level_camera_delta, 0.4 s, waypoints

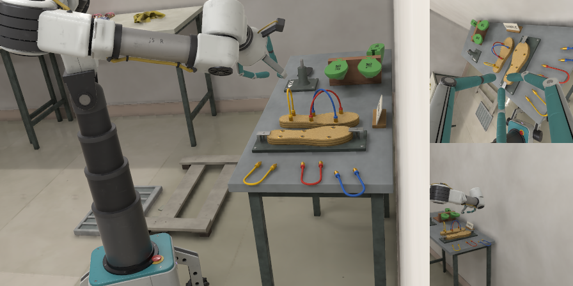R 75 411 1258, 33 61 72, -26 79 -56, 23, tips 0 -18 199, 16 9 200, -16 9 200. Base. Camera 1511, -7 42 91, 99 16 0

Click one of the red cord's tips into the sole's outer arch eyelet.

R500607500500500500501t500499500i500500500m500500500 B500500500
